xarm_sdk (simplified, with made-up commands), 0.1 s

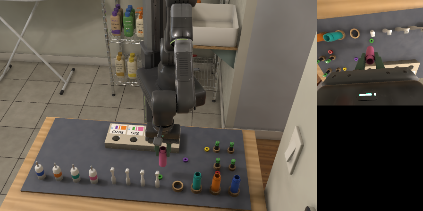R 523 -219 120, 0 0 -100, -43 -90 0, 26. Base. Camera 1273 -495 1026, -72 25 -65, 33 94 0
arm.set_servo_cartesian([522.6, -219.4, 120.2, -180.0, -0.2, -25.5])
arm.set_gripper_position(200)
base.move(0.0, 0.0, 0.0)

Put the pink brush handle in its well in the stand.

arm.set_servo_cartesian([468.7, -237.7, 121.4, -180.2, 0.0, -25.5])
arm.set_gripper_position(3)
base.move(0.1, -0.2, 0.0)
